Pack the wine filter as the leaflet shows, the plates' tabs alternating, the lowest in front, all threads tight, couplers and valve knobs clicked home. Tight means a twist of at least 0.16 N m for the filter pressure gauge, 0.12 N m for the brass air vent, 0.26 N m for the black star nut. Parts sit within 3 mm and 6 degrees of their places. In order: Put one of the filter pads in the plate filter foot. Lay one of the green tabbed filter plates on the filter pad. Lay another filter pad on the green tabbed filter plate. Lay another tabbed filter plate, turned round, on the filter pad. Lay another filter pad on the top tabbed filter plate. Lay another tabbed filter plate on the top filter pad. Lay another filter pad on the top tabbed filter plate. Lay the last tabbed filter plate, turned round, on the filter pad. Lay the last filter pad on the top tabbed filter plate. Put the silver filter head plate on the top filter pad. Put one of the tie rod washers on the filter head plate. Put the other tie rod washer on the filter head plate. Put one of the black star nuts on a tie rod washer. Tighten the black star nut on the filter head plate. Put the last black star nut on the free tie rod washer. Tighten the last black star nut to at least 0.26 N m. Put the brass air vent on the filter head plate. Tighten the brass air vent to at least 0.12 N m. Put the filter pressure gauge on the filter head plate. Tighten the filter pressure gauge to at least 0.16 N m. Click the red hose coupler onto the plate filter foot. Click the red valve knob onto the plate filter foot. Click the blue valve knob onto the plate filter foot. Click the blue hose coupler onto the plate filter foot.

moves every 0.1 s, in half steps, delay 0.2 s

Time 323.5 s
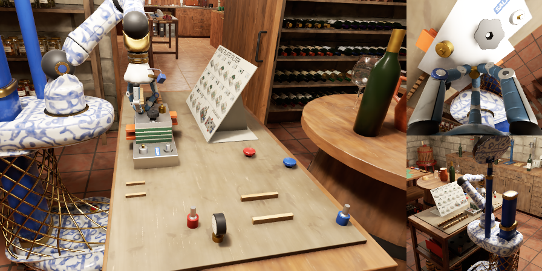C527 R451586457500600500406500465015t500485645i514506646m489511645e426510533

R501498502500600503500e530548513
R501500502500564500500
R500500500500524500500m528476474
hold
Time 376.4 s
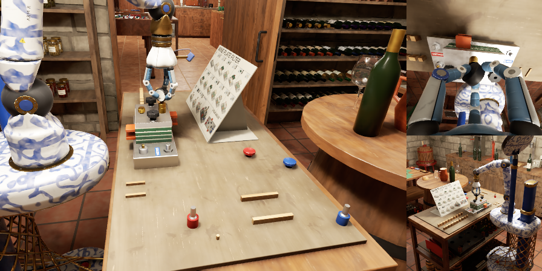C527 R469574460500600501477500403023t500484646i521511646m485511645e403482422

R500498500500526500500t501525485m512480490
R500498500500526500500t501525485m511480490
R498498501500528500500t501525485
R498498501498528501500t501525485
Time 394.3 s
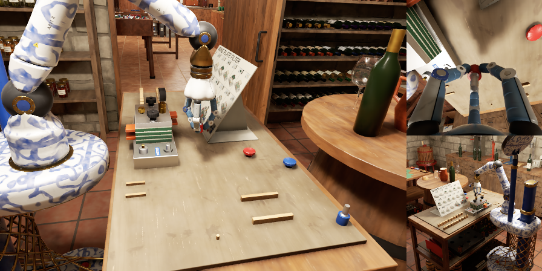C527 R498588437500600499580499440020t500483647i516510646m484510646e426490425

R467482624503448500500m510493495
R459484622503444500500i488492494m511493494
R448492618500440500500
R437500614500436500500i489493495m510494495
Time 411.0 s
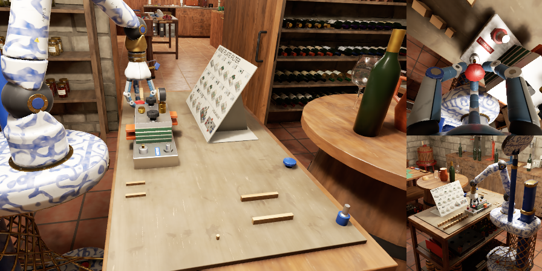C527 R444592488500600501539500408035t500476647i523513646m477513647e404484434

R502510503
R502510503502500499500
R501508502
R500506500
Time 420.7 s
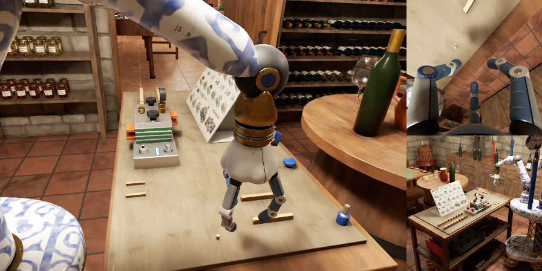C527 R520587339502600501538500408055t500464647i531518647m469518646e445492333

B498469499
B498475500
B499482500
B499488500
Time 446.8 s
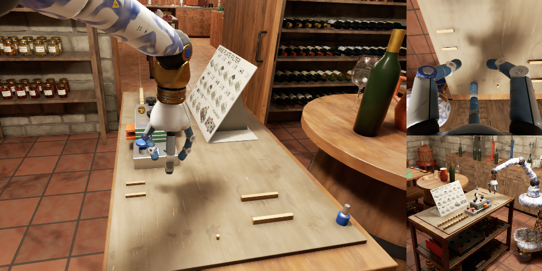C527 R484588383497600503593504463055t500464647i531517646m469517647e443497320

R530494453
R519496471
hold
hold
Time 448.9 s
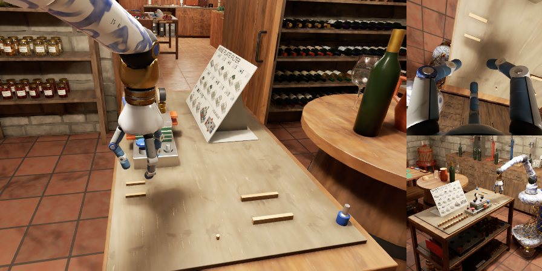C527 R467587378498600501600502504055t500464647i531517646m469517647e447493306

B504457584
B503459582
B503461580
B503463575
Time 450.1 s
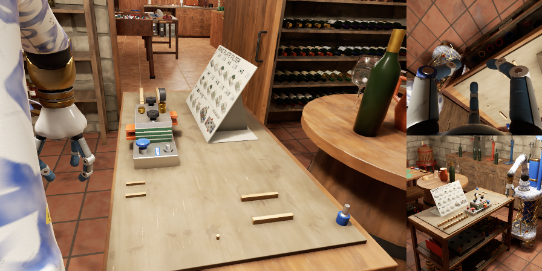C527 R431587370498600500581502559055t500464647i531517646m469517647e454493299

B501495503
B500489500
B500483499
B500486499
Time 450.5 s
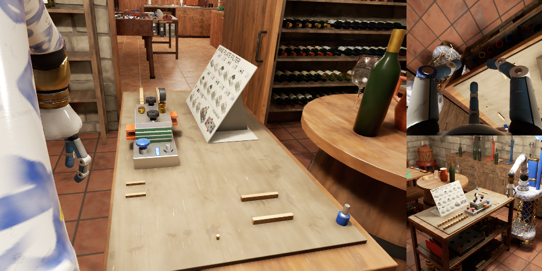C527 R429587369498600500579502562055t500464647i531517646m469517647e456493299

hold
hold
hold
hold
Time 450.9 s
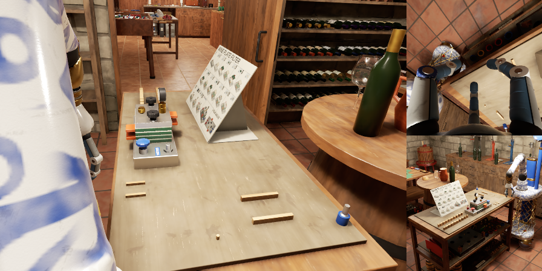C527 R434587371498600500579502562055t500464647i531517646m469517647e461493300

hold
hold
R524502499500508500500t500506500i496498501m505498500
R550504498502514499500
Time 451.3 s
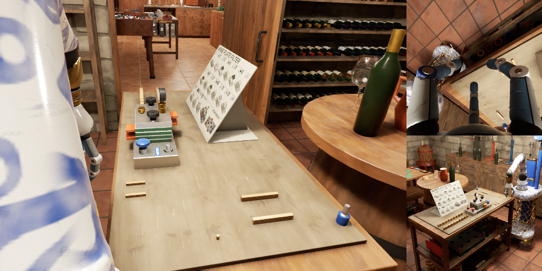C527 R434587371498600500579502561055t500464647i531517646m469517647e461493300

R580506498503522500500i496498500
R602508497503528500500t500506498i492496497m508496498
R622508497504534499500t500501500i499500500m501499500
R632508497503534498500t500499500
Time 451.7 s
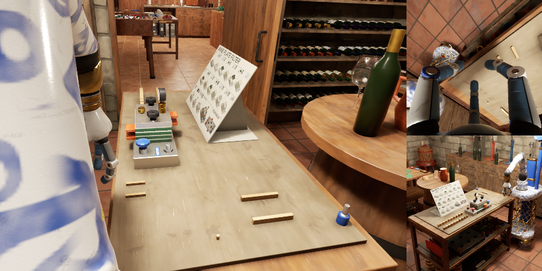C527 R446588370497600501586501552045t500470647i527515647m474516647e464491298

R635508497502532499500
R634508500502532499500
R634508500502530499500
R634508500502528499500
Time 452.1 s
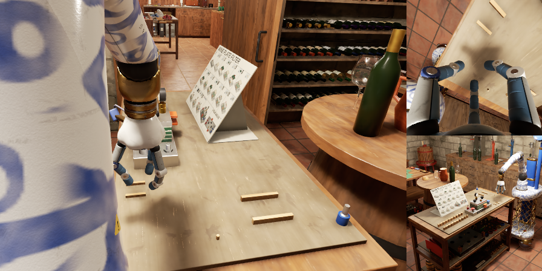C527 R474590370498600504595501530043t500470646i526515647m475515646e471489296

R634508500500528500500
R634508500500526500500
R634506503500526500500
R634506503500524500500
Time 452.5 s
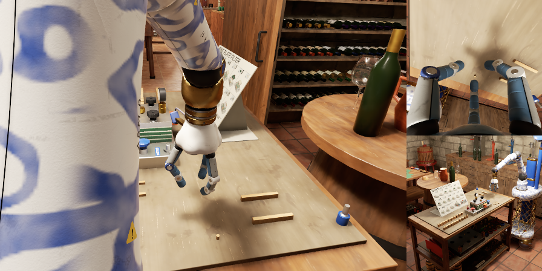C527 R502592370498600505600501509043t500470646i526515647m475515646e479490299

R634506503499522498500
R634506503499522498500
R634506503499520498500
R634506503499520498500
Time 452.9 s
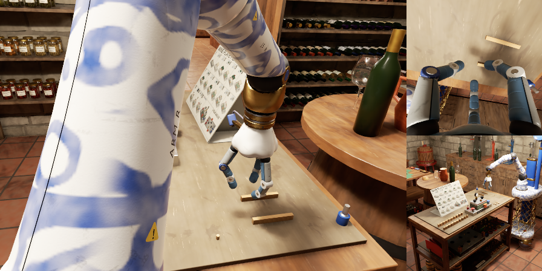C527 R530593371499600504600501492044t500470646i526515647m475515646e488495307

R635504505499518498500
R634504506499516498500
R629504507499514498500
R619504506497512500500
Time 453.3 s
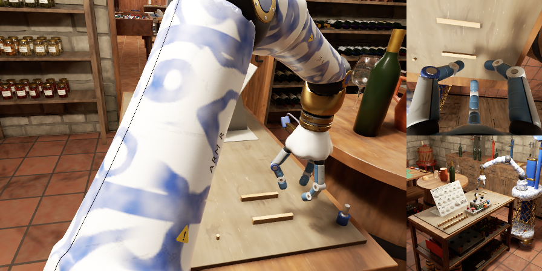C527 R558594372499600502598501479044t500470646i526515647m475515646e501505316

R598504505499508498500
R572506504499506498500
R540514503
R514524502
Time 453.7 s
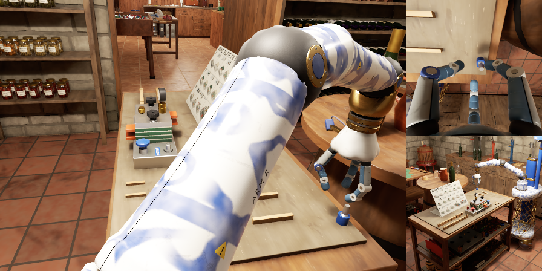C527 R581595373499600500596501471044t500470646i526515647m475515646e518520321

R501518502
R498506501
hold
hold
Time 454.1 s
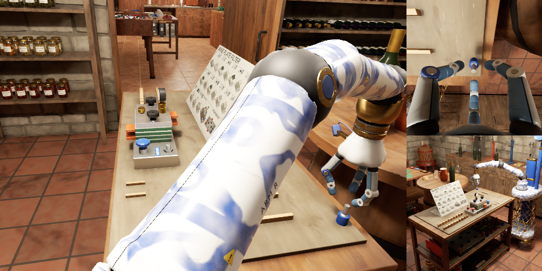C527 R585598373500600500595500470044t500470646i526515647m475515646e523525322

R500512487
R503524478
R501532482502500499500
R501534494
R500536500
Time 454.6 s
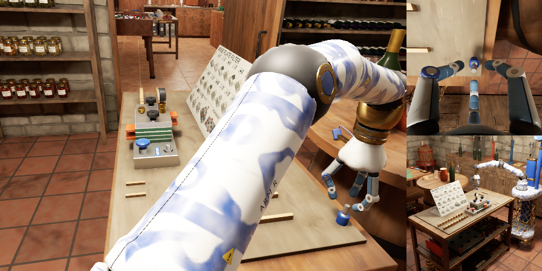C527 R585601371500600500595500470044t500470646i526515647m475515646e522524321

R502538499
R500534500
R500530500
R500520500
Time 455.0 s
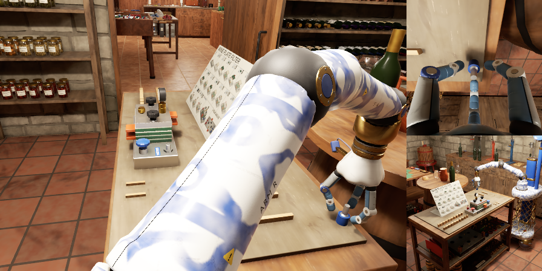C527 R585608370500600500595500470044t500470646i526515647m475515646e522525322

hold
hold
hold
Rt500505500i495497500m504498500
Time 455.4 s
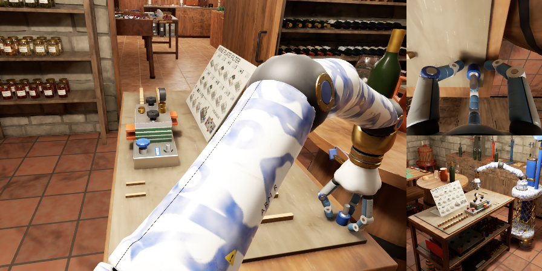C527 R585613370500600500595500470044t500470646i526515647m475515646e523527323

hold
Rt500505500i495497500m504498500
Rt500505500i495497500m504498500
Rt500505500i495497500m504498500
Rt500505500i495497500m504498500
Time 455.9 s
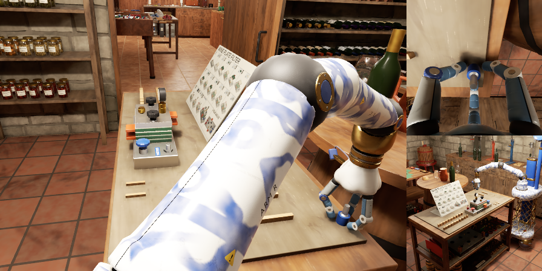C527 R585613370500600500595500470035t500475646i522513647m478513646e523527323

Rt500505500i495497499m504497500
Rt500505500i495497499m504497500
Rt500503500i497499500m504497500
Rt500503498i496498498m503498498
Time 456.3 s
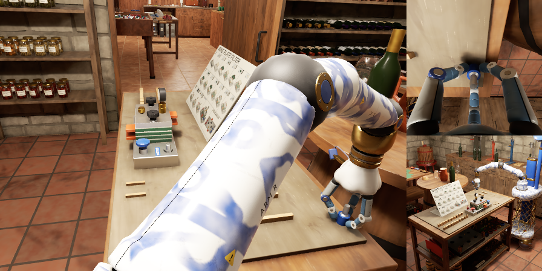C527 R585613370500600500595500470024t500480647i517510647m482511647e523527323

Rt500507496i490494495m510495495
Rt500511494i485491491m514492492
R499494498t500509496i488493494m511494494
R499482498
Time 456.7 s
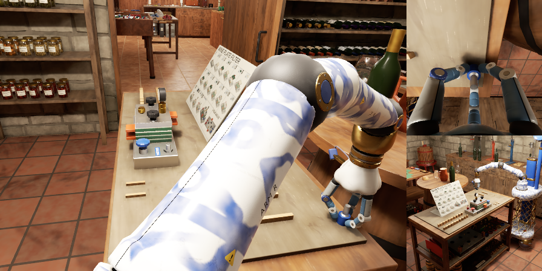C527 R585613370500600500595500470020t500482646i515509647m484510646e523527323

R500470500
R500464500
R500464500
R500468500
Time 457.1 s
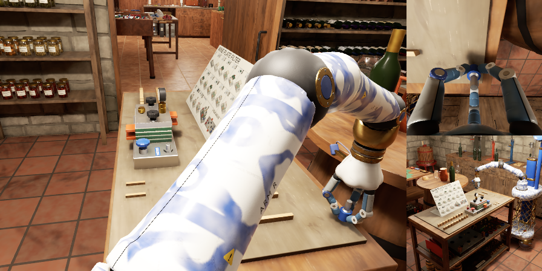C527 R585608370500600501595500470019t500482646i515508646m484509646e522525322

R500478500
hold
hold
hold
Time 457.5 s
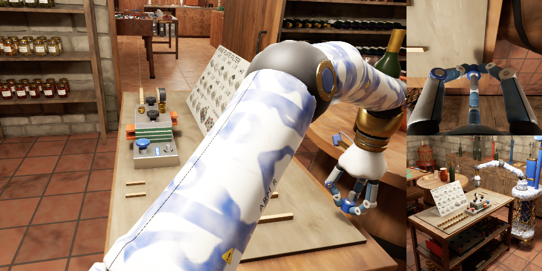C527 R585603370500600501595500470019t500482646i515508646m484509646e522523321

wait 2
B501507500
B501517500
B502522499
B501515499
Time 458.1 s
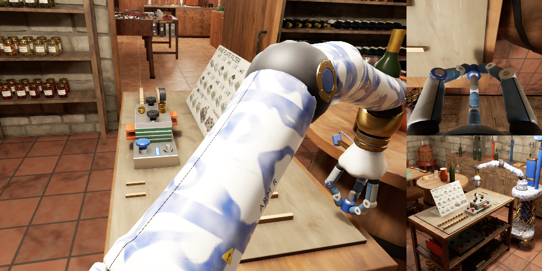C527 R585603370500600500595500470019t500482646i515508646m484509646e521523321

B501507498
B500504494
B500507486
B500510479
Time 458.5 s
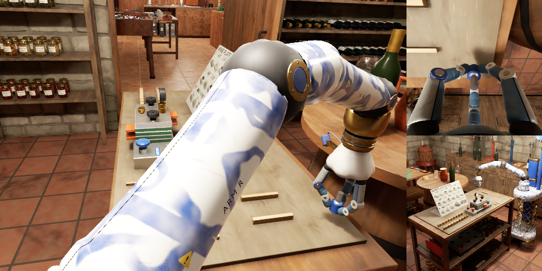C527 R578603369500600500595500470019t500482646i515508646m484509646e515523320

B500514472
B500517465
B501520458
B501523452
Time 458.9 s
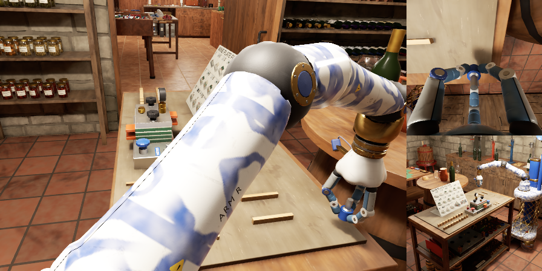C527 R581603362500600500594500465019t500482646i515508646m484509646e515523317

B501527446
B502530441
B502532435
B502534431
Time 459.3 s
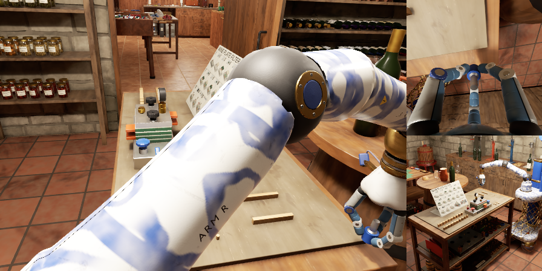C527 R587603345500600500588500452019t500482646i515508646m484509646e515523310

B502536426
B503539422
B503540419
B503541417
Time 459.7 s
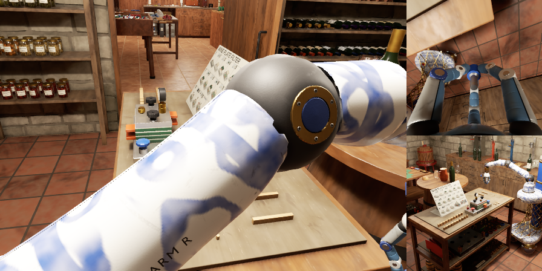C527 R590603320500600500577500436019t500482646i515508646m484509646e513523299

Rt500508497i489495494m511493494 B503542415
B504543413
B504544412
B503544411
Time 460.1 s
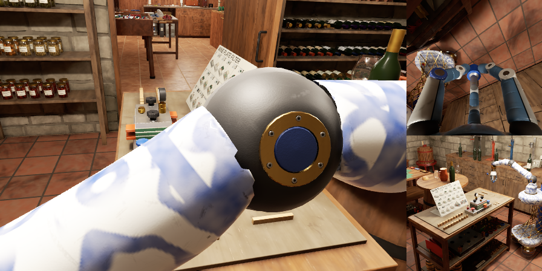C527 R588603289500600500559500419019t500482646i515508646m484509646e508523287

B503543411
R500498500 B504543413
B504543414
B503541416
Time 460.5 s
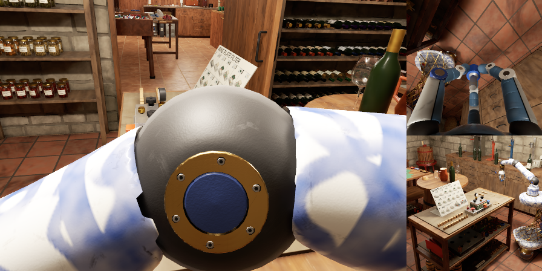C527 R577603257501600500537500407019t500482646i514508646m483509646e499523276

B503540419
B503538422
B502537426
B502534430
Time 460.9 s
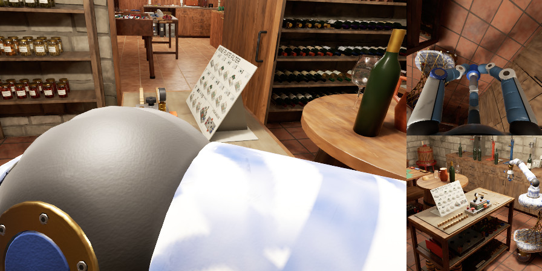C527 R560603231501600500513500401019t500482646i514509646m483509646e489523268

Ri490494495m513494494 B502532435
B502530440
B501527445
B501524451
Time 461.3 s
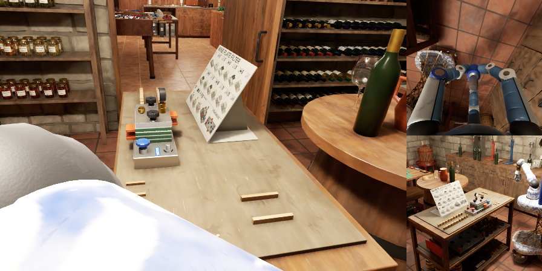C527 R541603212501600500492500400019t500482646i514508646m483509646e479523263

B501521458
B501518464
B500515471
B500511478
